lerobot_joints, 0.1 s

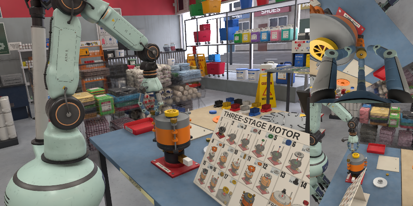R joints 2 -3 125 0 50 -99, 332 -9 1040, 0 0 -100, -12 99 0, 34, tips 0 -25 147, 21 12 147, -21 13 147. Torso joints 273. Base. Camera -186 -898 1327, 50 83 -24, 85 -53 -8
{"j1.pos": 1.6, "j2.pos": -2.7, "j3.pos": 125.4, "j4.pos": 0.5, "j5.pos": 49.6, "j6.pos": -98.6, "grip.pos": 24, "thumb_x.pos": 0.0, "thumb_y.pos": -24.6, "thumb_z.pos": 146.9, "index_x.pos": 21.4, "index_y.pos": 12.4, "index_z.pos": 146.9, "middle_x.pos": -21.4, "middle_y.pos": 12.7, "middle_z.pos": 146.5, "t1.pos": 273.4, "forward.pos": 0.0, "left.pos": 0.0, "turn_left.pos": 0.0}

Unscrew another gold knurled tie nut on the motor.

{"j1.pos": 1.7, "j2.pos": -2.7, "j3.pos": 125.4, "j4.pos": 0.6, "j5.pos": 49.5, "j6.pos": -68.8, "grip.pos": 24, "thumb_x.pos": 0.0, "thumb_y.pos": -25.4, "thumb_z.pos": 147.0, "index_x.pos": 22.0, "index_y.pos": 13.3, "index_z.pos": 147.0, "middle_x.pos": -22.2, "middle_y.pos": 13.1, "middle_z.pos": 146.6, "t1.pos": 273.4, "forward.pos": -0.2, "left.pos": -0.1, "turn_left.pos": 0.0}
